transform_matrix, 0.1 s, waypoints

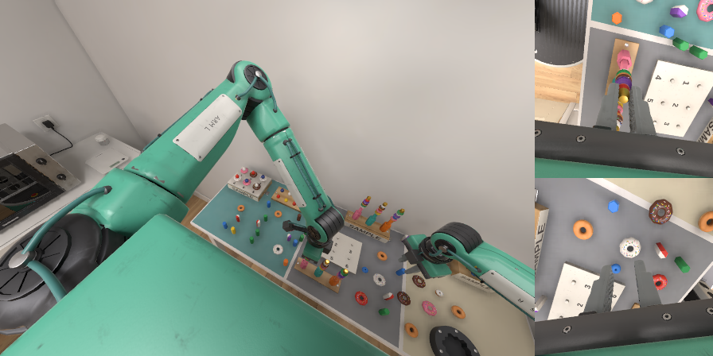R 507 -278 152, 0 0 -100, -82 -57 0, 25. L 383 17 172, 1 0 -100, 100 4 1, 13. Base. Camera 125 37 791, 58 33 -75, 49 -87 0
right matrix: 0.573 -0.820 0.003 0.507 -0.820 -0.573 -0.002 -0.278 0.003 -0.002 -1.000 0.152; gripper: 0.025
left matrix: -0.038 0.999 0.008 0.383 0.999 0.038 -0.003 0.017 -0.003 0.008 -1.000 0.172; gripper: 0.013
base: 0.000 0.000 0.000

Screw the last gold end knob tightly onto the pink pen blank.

right matrix: 0.573 -0.820 0.003 0.507 -0.820 -0.573 -0.001 -0.278 0.003 -0.002 -1.000 0.152
left matrix: 0.086 0.996 0.008 0.382 0.996 -0.086 -0.003 0.017 -0.002 0.008 -1.000 0.172; gripper: 0.025
